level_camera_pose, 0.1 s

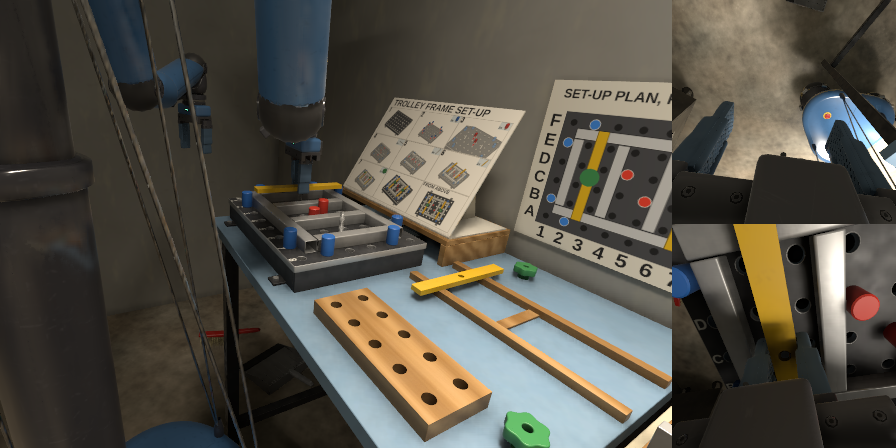R -68 231 876, 0 100 0, 51 0 -86, 25. L -409 199 1122, 0 100 0, 82 0 -58, 94. Base. Camera 331, 3 34 94, 100 -9 0
R483558469500600500551500414025 L398550530500600500582500442094 B500500500

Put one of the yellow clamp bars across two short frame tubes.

R483559469500600500551500414014
